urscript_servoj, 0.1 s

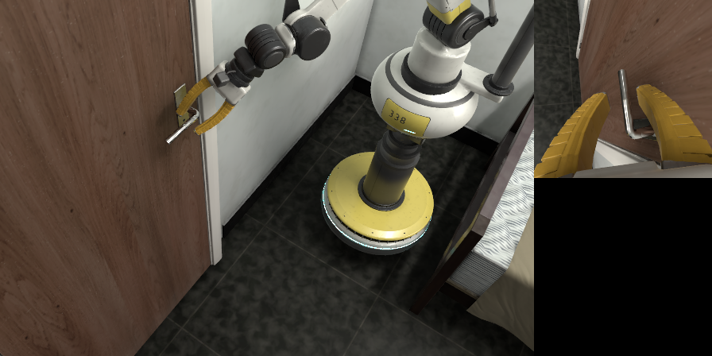R joints 26 34 124 -12 48 -31, 704 -376 1058, 53 -44 -73, 1 -85 52, 40. Torso joints 135. Camera 1288 187 1926, -51 -30 -80, -56 83 5
servoj([0.4559, 0.5990, 2.1687, -0.2130, 0.8385, -0.5436])
rq_move(162)
set_torso([0.135])

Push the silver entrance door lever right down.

servoj([0.4569, 0.6366, 2.1702, -0.2114, 0.8394, -0.5432])
rq_move(163)
